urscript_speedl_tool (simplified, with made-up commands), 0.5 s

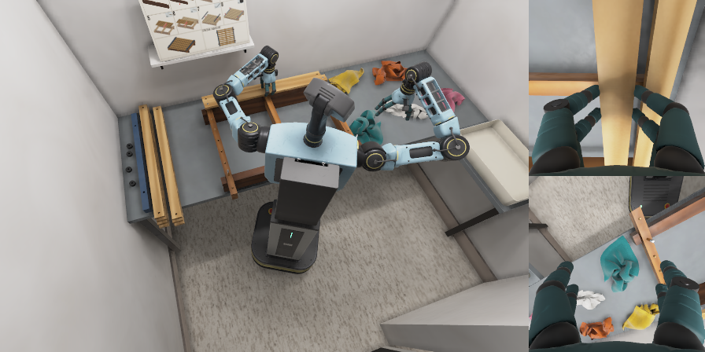R 586 930 823, 0 100 0, -98 0 17, 112, tips 19 -66 131, 19 66 131, -19 66 131, -19 -66 131. L 37 1093 1116, -1 100 0, -31 0 95, 38, tips 19 27 130, 19 -28 131, -19 -28 131, -19 27 131. Base. Camera 1245, 2 88 47, 100 -2 0

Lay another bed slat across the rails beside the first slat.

right: speedl(in_tool([0.002, -0.001, 0.000, 0.00, 0.00, 0.00]), a=5)
right: rq_move(0)
right: set_thumb([0.000, 0.000, 0.000])
right: set_index([0.000, 0.000, 0.000])
right: set_middle([0.000, 0.000, 0.000])
right: set_ring([0.000, 0.000, 0.000])
left: speedl(in_tool([0.000, -0.003, 0.058, 0.01, -0.02, 0.00]), a=5)
left: rq_move(200)
left: set_thumb([0.000, 0.021, 0.008])
left: set_index([0.000, -0.031, 0.017])
left: set_middle([0.000, -0.031, 0.016])
left: set_ring([0.000, 0.030, 0.014])
set_base([0.000, 0.000, 0.000])
